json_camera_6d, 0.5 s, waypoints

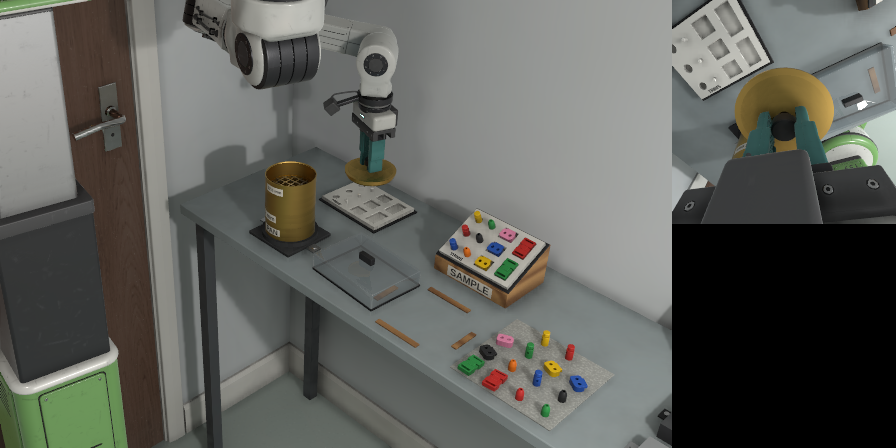R 71 -125 1845, -3 84 54, 43 50 -75, 25. Base. Camera 1076, 4 -84 -54
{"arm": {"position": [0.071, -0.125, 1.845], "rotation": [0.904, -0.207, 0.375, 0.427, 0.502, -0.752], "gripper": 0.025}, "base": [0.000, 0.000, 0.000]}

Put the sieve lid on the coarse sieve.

{"arm": {"position": [-0.048, -0.148, 1.839], "rotation": [0.903, -0.204, 0.377, 0.427, 0.502, -0.752], "gripper": 0.000}, "base": [0.000, 0.000, 0.000]}
